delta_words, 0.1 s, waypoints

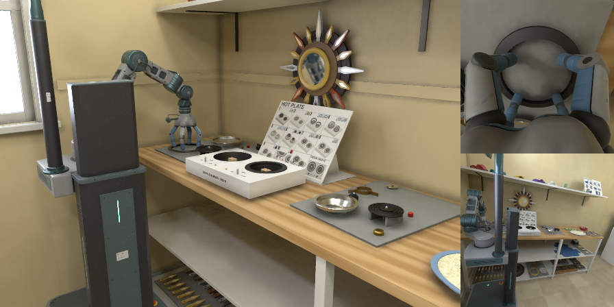R -230 472 2033, 0 100 0, 15 0 99, 104, tips 0 -62 157, 61 0 157, 0 62 157, -61 0 158. Base. Camera 505, 0 25 97, 100 2 0

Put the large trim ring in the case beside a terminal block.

R down 10 tipaway 0 open 37t500477500i524500500m500524500r476500500 B500500500
